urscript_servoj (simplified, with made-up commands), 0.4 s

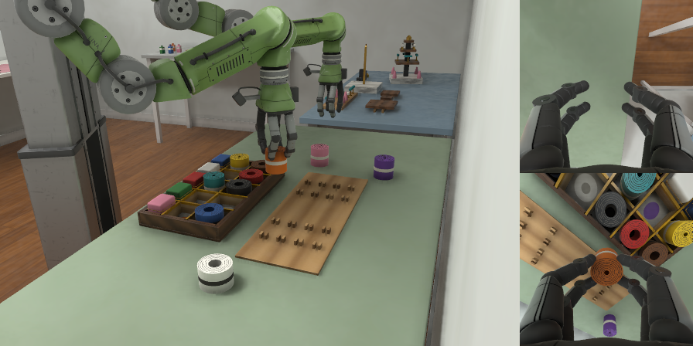R joints -19 -39 63 87 123 143 38, 360 -104 115, 0 0 -100, -25 97 0, 28, tips 19 -22 146, 18 23 146, -18 23 146, -18 -22 146. L joints 17 21 39 34 37 -113 -100, 589 356 78, 0 0 -100, 50 87 0, 50, tips 18 33 146, 18 -33 146, -18 -33 147, -18 33 147. Torso joints 828. Base. Camera 261 -1026 439, 6 92 -38, 100 -8 -3
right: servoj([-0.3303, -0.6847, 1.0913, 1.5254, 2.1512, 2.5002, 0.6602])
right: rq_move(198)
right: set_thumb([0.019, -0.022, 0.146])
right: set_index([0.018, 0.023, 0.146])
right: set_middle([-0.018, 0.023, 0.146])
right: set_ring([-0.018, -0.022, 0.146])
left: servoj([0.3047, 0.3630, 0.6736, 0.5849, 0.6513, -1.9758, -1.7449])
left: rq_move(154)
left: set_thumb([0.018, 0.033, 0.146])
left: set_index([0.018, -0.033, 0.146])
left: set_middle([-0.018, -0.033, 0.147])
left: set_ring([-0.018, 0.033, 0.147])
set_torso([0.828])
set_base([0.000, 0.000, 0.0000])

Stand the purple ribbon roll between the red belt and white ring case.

right: servoj([-0.3294, -0.6839, 1.0918, 1.5242, 2.1507, 2.5004, 0.6589])
right: rq_move(228)
right: set_thumb([0.019, -0.008, 0.141])
right: set_index([0.018, 0.003, 0.139])
right: set_middle([-0.018, 0.003, 0.139])
right: set_ring([-0.018, -0.003, 0.139])
left: servoj([0.3051, 0.3647, 0.6721, 0.5842, 0.6507, -1.9750, -1.7458])
left: set_middle([-0.018, -0.034, 0.147])
left: set_ring([-0.018, 0.034, 0.147])
set_base([-0.013, 0.022, -0.1520])
